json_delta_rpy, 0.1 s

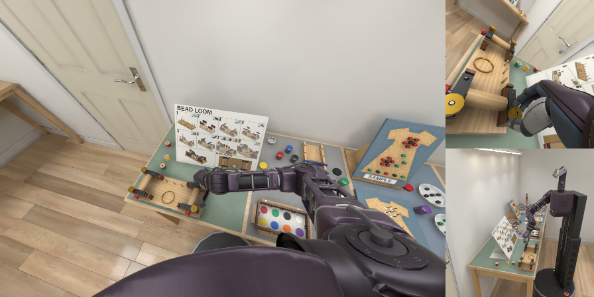R 365 42 90, -1 0 -100, 79 62 0, 18, tips 13 24 104, 20 55 105, 5 55 105, -8 34 49, -18 34 44. Base. Head -8 55. Camera 121 -12 698, 57 -8 -82, -14 -99 0

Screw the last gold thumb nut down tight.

{"arm": {"rotation": {"roll": 0.0, "pitch": -0.1, "yaw": -0.8}, "grip": 0.04, "thumb": {"thumb_x": -0.3, "thumb_y": -1.7, "thumb_z": 0.6}, "index": {"index_x": -0.1, "index_y": 1.0, "index_z": 0.5}, "middle": {"middle_x": 0.1, "middle_y": 1.0, "middle_z": 0.2}, "ring": {"ring_x": -0.9, "ring_y": 1.0, "ring_z": -0.5}, "little": {"little_x": -0.1, "little_y": 1.0, "little_z": -0.4}}}
